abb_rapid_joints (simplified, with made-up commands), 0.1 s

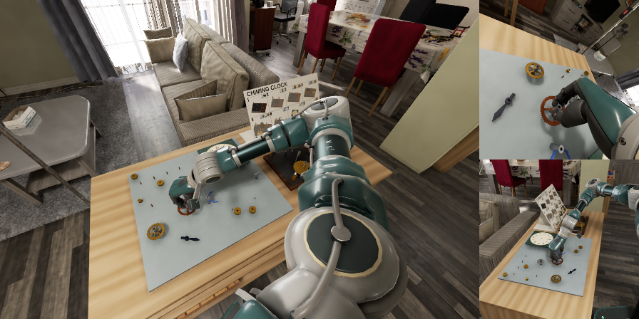R joints 73 70 -102 119 50 -35 33, 461 -184 66, 0 0 -100, 83 55 0, 4, tips 15 36 124, 24 55 126, 7 56 125, -10 42 58, -22 41 53. Torso joints 658. Base. Head -49 47. Camera 106 -64 648, 45 -51 -73, -75 -66 0
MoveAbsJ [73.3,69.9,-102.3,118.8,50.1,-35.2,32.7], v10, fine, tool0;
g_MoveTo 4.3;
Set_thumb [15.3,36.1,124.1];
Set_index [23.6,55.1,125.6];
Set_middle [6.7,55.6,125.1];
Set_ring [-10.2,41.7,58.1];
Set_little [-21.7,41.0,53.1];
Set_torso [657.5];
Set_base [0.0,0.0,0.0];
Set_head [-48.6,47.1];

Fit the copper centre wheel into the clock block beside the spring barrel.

MoveAbsJ [75.8,77.8,-101.1,122.9,54.5,-37.6,30.6], v400, fine, tool0;
g_MoveTo 0.0;
Set_thumb [15.3,43.1,122.1];
Set_index [22.7,51.3,124.3];
Set_middle [6.4,52.4,123.7];
Set_ring [-10.7,42.1,57.4];
Set_little [-21.4,40.9,53.2];
Set_head [-48.5,47.1];
